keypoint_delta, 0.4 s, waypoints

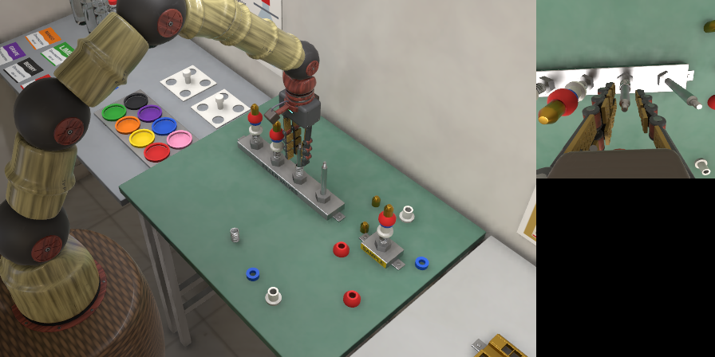R 47 1086 1111, 0 100 1, 65 0 -76, 30. Base. Camera 1203, -2 73 69, 100 3 0

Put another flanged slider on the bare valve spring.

R495443471491500510507500491
